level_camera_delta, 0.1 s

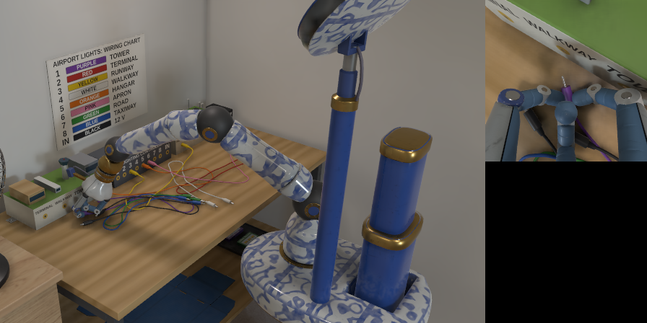R -443 960 1448, -46 89 -4, 50 29 82, 16, tips 0 -10 133, 13 10 131, 18 -10 95. Base. Camera 960, 2 46 89, 100 -4 0

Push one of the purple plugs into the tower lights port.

R500500500500500500485t500503497i497497498m499500501 B500500500
